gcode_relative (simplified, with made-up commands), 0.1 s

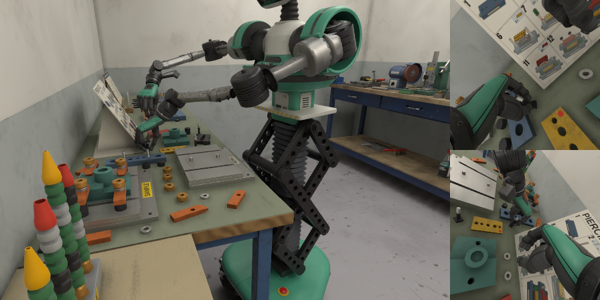R 441 -357 130, 5 5 -100, 63 77 7, 20, tips 15 30 124, 24 64 126, 6 64 125, -10 40 66, -21 39 60. L 508 -207 37, 7 -2 -100, -94 34 -7, 6, tips 15 -36 124, 24 -56 125, 6 -58 125, -10 -40 65, -21 -39 59. Base. Camera 743 822 381, -46 -82 -33, -87 49 -1

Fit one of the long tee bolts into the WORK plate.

T1 G91 G1 X0.0 Y0.0 Z0.0 A0.0 B0.0 C0.0 S20.0
T2 G91 G1 X0.0 Y0.0 Z0.0 A0.0 B0.0 C0.0 S3.1
T2 M100 (middle) 0.0 1.4 -0.6
T2 M100 (little) -0.3 0.0 -1.1
